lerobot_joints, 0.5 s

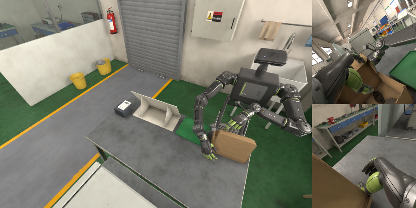R joints 68 27 -59 48 102 -57 7, 654 -120 855, -23 67 -71, 97 23 -10, 33, tips 14 25 124, 21 73 125, 4 73 125, -12 73 121, -27 75 109. L joints 78 17 -78 113 19 -71 72, 508 -100 988, 46 -30 -84, -76 36 -54, 83, tips 15 -1 125, 24 -93 125, 8 -104 122, -10 -40 66, -21 -39 59. Torso joints 339. Base. Camera 1277 -226 1825, -63 -37 -69, -48 88 -3
{"right_j1.pos": 67.8, "right_j2.pos": 26.7, "right_j3.pos": -58.9, "right_j4.pos": 47.8, "right_j5.pos": 102.2, "right_j6.pos": -56.9, "right_j7.pos": 7.5, "right_grip.pos": 34, "right_thumb_x.pos": 13.6, "right_thumb_y.pos": 24.7, "right_thumb_z.pos": 123.7, "right_index_x.pos": 20.7, "right_index_y.pos": 72.5, "right_index_z.pos": 125.1, "right_middle_x.pos": 3.8, "right_middle_y.pos": 72.6, "right_middle_z.pos": 125.2, "right_ring_x.pos": -12.4, "right_ring_y.pos": 73.0, "right_ring_z.pos": 121.5, "right_little_x.pos": -27.2, "right_little_y.pos": 75.3, "right_little_z.pos": 109.4, "left_j1.pos": 77.5, "left_j2.pos": 17.4, "left_j3.pos": -77.5, "left_j4.pos": 112.6, "left_j5.pos": 18.9, "left_j6.pos": -71.0, "left_j7.pos": 72.1, "left_grip.pos": 86, "left_thumb_x.pos": 14.6, "left_thumb_y.pos": -0.6, "left_thumb_z.pos": 124.6, "left_index_x.pos": 23.9, "left_index_y.pos": -93.4, "left_index_z.pos": 125.3, "left_middle_x.pos": 7.5, "left_middle_y.pos": -103.5, "left_middle_z.pos": 122.2, "left_ring_x.pos": -9.7, "left_ring_y.pos": -40.2, "left_ring_z.pos": 65.9, "left_little_x.pos": -21.0, "left_little_y.pos": -39.3, "left_little_z.pos": 59.4, "t1.pos": 338.6, "forward.pos": 0.0, "left.pos": 0.0, "turn_left.pos": 0.0}

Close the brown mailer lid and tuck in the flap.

{"right_j1.pos": 68.0, "right_j2.pos": 26.4, "right_j3.pos": -58.9, "right_j4.pos": 47.4, "right_j5.pos": 102.3, "right_j6.pos": -57.0, "right_j7.pos": 7.4, "right_grip.pos": 44, "right_thumb_x.pos": 17.0, "right_thumb_y.pos": 14.7, "right_thumb_z.pos": 124.4, "right_index_x.pos": 20.8, "right_index_y.pos": 71.7, "right_index_z.pos": 124.4, "right_middle_x.pos": 3.8, "right_middle_y.pos": 72.8, "right_middle_z.pos": 125.3, "right_ring_x.pos": -12.4, "right_ring_y.pos": 72.9, "right_ring_z.pos": 121.4, "right_little_x.pos": -28.0, "right_little_y.pos": 75.0, "right_little_z.pos": 109.7, "left_j1.pos": 73.0, "left_j2.pos": 17.9, "left_j3.pos": -81.4, "left_j4.pos": 111.5, "left_j5.pos": 14.6, "left_j6.pos": -68.7, "left_j7.pos": 74.5, "left_grip.pos": 70, "left_thumb_x.pos": 14.7, "left_thumb_y.pos": -0.7, "left_thumb_z.pos": 124.7, "left_index_x.pos": 23.8, "left_index_y.pos": -93.3, "left_index_z.pos": 125.3, "left_middle_x.pos": 5.0, "left_middle_y.pos": -76.1, "left_middle_z.pos": 126.6, "left_ring_x.pos": -9.8, "left_ring_y.pos": -40.3, "left_ring_z.pos": 66.0, "left_little_x.pos": -21.7, "left_little_y.pos": -39.3, "left_little_z.pos": 59.7, "t1.pos": 336.5, "forward.pos": 0.0, "left.pos": 0.0, "turn_left.pos": 0.0}
